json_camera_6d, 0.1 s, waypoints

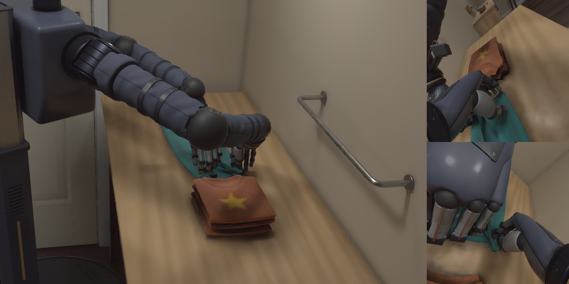R 71 80 1694, -8 88 47, -16 -48 86, 0, tips 13 57 117, 22 51 124, 3 58 127, -13 48 122, -28 51 109. L -42 68 1645, -6 90 44, -42 -42 80, 34, tips 15 -23 125, 21 -71 125, 4 -72 125, -13 -72 122, -27 -74 109. Camera 864, 7 -89 -46
{"right": {"position": [0.071, 0.080, 1.694], "rotation": [-0.984, 0.011, -0.180, -0.163, -0.480, 0.862], "gripper": 0.000, "thumb": [0.013, 0.057, 0.117], "index": [0.022, 0.051, 0.124], "middle": [0.003, 0.058, 0.127], "ring": [-0.013, 0.048, 0.122], "little": [-0.028, 0.051, 0.109]}, "left": {"position": [-0.042, 0.068, 1.645], "rotation": [-0.907, 0.132, -0.399, -0.416, -0.424, 0.805], "gripper": 0.034, "thumb": [0.015, -0.023, 0.125], "index": [0.021, -0.071, 0.125], "middle": [0.004, -0.072, 0.125], "ring": [-0.013, -0.072, 0.122], "little": [-0.027, -0.074, 0.109]}}

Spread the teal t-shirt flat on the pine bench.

{"right": {"position": [0.071, 0.080, 1.694], "rotation": [-0.983, 0.009, -0.181, -0.163, -0.475, 0.865], "gripper": 0.000, "thumb": [0.020, 0.079, 0.102], "index": [0.020, 0.033, 0.114], "middle": [0.004, 0.042, 0.118], "ring": [-0.013, 0.049, 0.122], "little": [-0.028, 0.052, 0.109]}, "left": {"position": [-0.040, 0.071, 1.648], "rotation": [-0.906, 0.137, -0.400, -0.419, -0.422, 0.804], "gripper": 0.034, "thumb": [0.015, -0.022, 0.124], "index": [0.022, -0.072, 0.126], "middle": [0.004, -0.072, 0.125], "ring": [-0.013, -0.072, 0.123], "little": [-0.027, -0.074, 0.109]}}
